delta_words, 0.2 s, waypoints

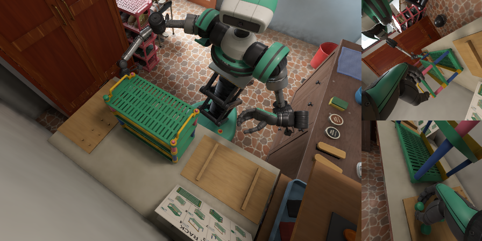R -311 977 682, -1 100 0, 21 0 -98, 26, tips 15 26 124, 24 67 125, 6 67 125, -10 40 66, -22 39 60. L 281 706 332, -87 22 -43, 37 -27 -89, 34, tips 15 -22 124, 21 -71 125, 4 -71 125, -13 -72 121, -27 -74 109. Base. Camera 1820, 1 89 46, 100 -1 0

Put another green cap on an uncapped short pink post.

R up 1 cw 1 close 7t500503500i500496500m500496500r500500501l500500500 L right 0 tipaway 0 open 1t500500499i500500500m500500499l500500500 B500500500
